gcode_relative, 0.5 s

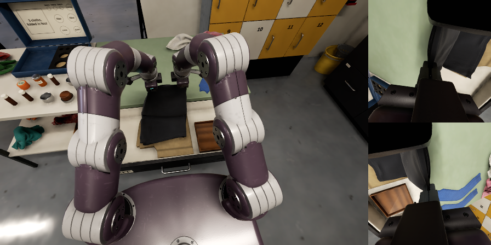R 594 -78 274, 37 0 -93, 93 0 37, 5. L 594 55 275, 37 -1 -93, -93 0 -37, 10. Base. Head -8 58. Camera 12 -10 864, 52 -7 -85, -14 -99 0

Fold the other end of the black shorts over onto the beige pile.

T1 G91 G1 X-15.8 Y0.4 Z-16.0 A0.1 B2.8 C0.0 S4.6
T2 G91 G1 X-15.3 Y0.5 Z-16.2 A-0.3 B2.8 C-0.1 S6.0
